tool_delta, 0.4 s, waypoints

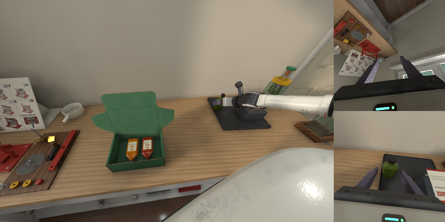R 366 472 578, -1 67 74, 100 0 2, 84. L -591 199 -77, -67 71 22, -31 0 -95, 80. Base. Head -27 43. Camera 549, 0 69 73, 100 0 0

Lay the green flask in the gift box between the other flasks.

R495500522500500500460 L500500500 B500500500
